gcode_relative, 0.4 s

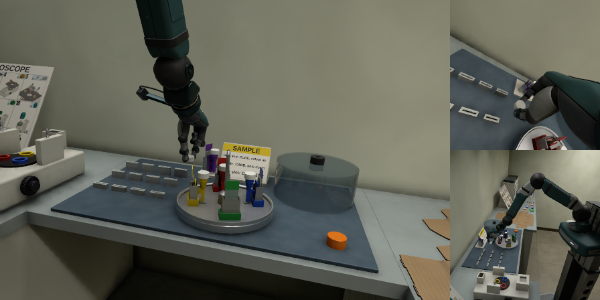R 589 -280 87, 5 6 -100, 81 -59 0, 9, tips 15 29 124, 15 62 126, 6 44 64. Base. Camera -186 -270 313, 96 -12 -26, -10 -99 7

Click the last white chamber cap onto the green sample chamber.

G91 G1 X-50.9 Y-21.1 Z71.3 A1.1 B-0.4 C-6.0 S0.0
M100 (middle) 0.1 1.1 -1.2
